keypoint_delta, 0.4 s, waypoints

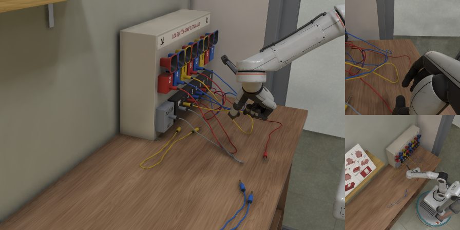R 263 572 1430, -29 88 37, 79 1 62, 11, tips 25 44 155, 25 90 157, 9 62 105, -14 58 94, -31 55 85. Base. Camera 684, 2 37 93, 100 -4 0

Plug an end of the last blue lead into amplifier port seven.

R471526335512500516527500509i500500500m500500499r500500500l501501500
